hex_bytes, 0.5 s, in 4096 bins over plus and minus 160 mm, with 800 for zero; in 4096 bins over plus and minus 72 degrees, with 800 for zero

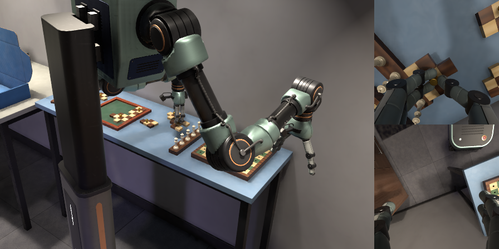R 353 684 1004, 0 100 0, -57 0 82, 126, tips 0 -75 146, 12 74 147, -12 74 147. L -19 843 1531, 0 100 0, -27 0 96, 1, tips 0 9 146, 12 -8 147, -12 -10 147. Base. Camera 919, 1 49 87, 100 -3 0

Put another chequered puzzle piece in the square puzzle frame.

80080080080080080000080080080080080080080080080083A8557968008007DDFF8800800800800800800800800800800800800
